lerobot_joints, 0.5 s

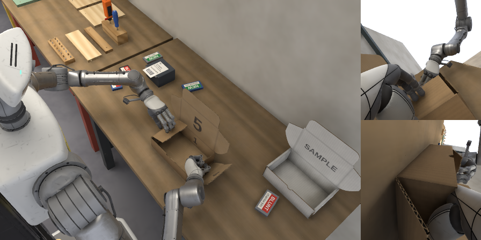R joints 9 36 -47 104 7 -15 -46, 596 -133 42, 89 4 -46, -3 100 2, 0, tips 19 44 122, 20 58 124, 7 48 68, -11 47 60. L joints 26 43 -36 98 114 -52 -71, 547 98 86, 3 -57 -82, -5 82 -57, 56, tips 13 -14 134, 25 -87 135, 6 -87 135, -11 -88 131. Torso joints 794. Base. Camera 61 -603 1176, 41 49 -77, 79 -61 3
{"right_j1.pos": 8.7, "right_j2.pos": 36.4, "right_j3.pos": -46.8, "right_j4.pos": 104.4, "right_j5.pos": 6.6, "right_j6.pos": -14.6, "right_j7.pos": -46.0, "right_grip.pos": 0, "right_thumb_x.pos": 18.5, "right_thumb_y.pos": 43.8, "right_thumb_z.pos": 122.2, "right_index_x.pos": 20.0, "right_index_y.pos": 58.1, "right_index_z.pos": 123.9, "right_middle_x.pos": 6.9, "right_middle_y.pos": 48.2, "right_middle_z.pos": 67.9, "right_ring_x.pos": -10.8, "right_ring_y.pos": 46.9, "right_ring_z.pos": 60.0, "left_j1.pos": 26.1, "left_j2.pos": 42.9, "left_j3.pos": -36.2, "left_j4.pos": 97.6, "left_j5.pos": 113.9, "left_j6.pos": -51.7, "left_j7.pos": -71.1, "left_grip.pos": 54, "left_thumb_x.pos": 12.6, "left_thumb_y.pos": -14.5, "left_thumb_z.pos": 134.4, "left_index_x.pos": 24.7, "left_index_y.pos": -87.2, "left_index_z.pos": 135.3, "left_middle_x.pos": 6.3, "left_middle_y.pos": -86.7, "left_middle_z.pos": 134.6, "left_ring_x.pos": -11.4, "left_ring_y.pos": -87.8, "left_ring_z.pos": 131.2, "t1.pos": 794.3, "forward.pos": 0.0, "left.pos": 0.0, "turn_left.pos": 0.0}

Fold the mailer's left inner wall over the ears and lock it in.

{"right_j1.pos": 6.8, "right_j2.pos": 34.5, "right_j3.pos": -45.4, "right_j4.pos": 102.2, "right_j5.pos": 4.3, "right_j6.pos": -10.7, "right_j7.pos": -48.2, "right_grip.pos": 0, "right_thumb_x.pos": 19.6, "right_thumb_y.pos": 51.8, "right_thumb_z.pos": 118.9, "right_index_x.pos": 21.2, "right_index_y.pos": 50.2, "right_index_z.pos": 119.1, "right_middle_x.pos": 6.9, "right_middle_y.pos": 48.2, "right_middle_z.pos": 67.9, "right_ring_x.pos": -10.8, "right_ring_y.pos": 47.0, "right_ring_z.pos": 60.0, "left_j1.pos": 29.1, "left_j2.pos": 42.9, "left_j3.pos": -42.9, "left_j4.pos": 99.9, "left_j5.pos": 104.0, "left_j6.pos": -47.4, "left_j7.pos": -62.2, "left_grip.pos": 47, "left_thumb_x.pos": 12.9, "left_thumb_y.pos": -16.0, "left_thumb_z.pos": 133.3, "left_index_x.pos": 24.7, "left_index_y.pos": -85.5, "left_index_z.pos": 135.3, "left_middle_x.pos": 6.2, "left_middle_y.pos": -85.2, "left_middle_z.pos": 135.2, "left_ring_x.pos": -11.4, "left_ring_y.pos": -86.1, "left_ring_z.pos": 131.2, "t1.pos": 793.5, "forward.pos": 0.0, "left.pos": -0.1, "turn_left.pos": 0.0}
